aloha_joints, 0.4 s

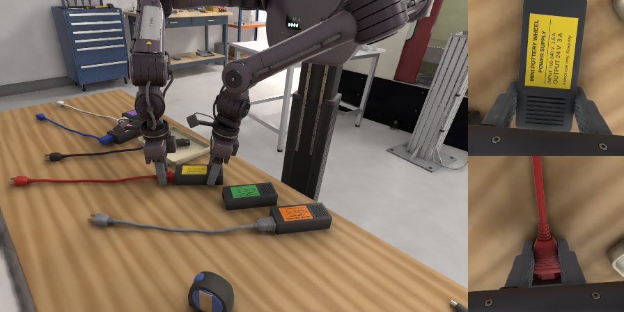R joints 87 34 -117 76 -61 7 10, 530 -217 19, -4 5 -100, -83 -56 0, 25. L joints 88 -3 -120 81 -47 -6 119, 450 -115 19, 15 -21 -97, -83 -56 0, 58. Torso joints 761. Base. Camera 1008 268 472, -75 -42 -50, -51 86 4
[1.528, -0.054, -2.101, 1.419, -0.814, -0.102, 2.084, 0.53, 1.513, 0.587, -2.035, 1.328, -1.068, 0.124, 0.171, 0.23, 0.761, 0.000, 0.000, 0.000]

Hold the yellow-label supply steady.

[1.515, -0.072, -2.100, 1.385, -0.795, -0.106, 2.070, 0.43, 1.503, 0.591, -2.018, 1.353, -1.063, 0.147, 0.160, 0.00, 0.761, 0.000, 0.000, 0.000]
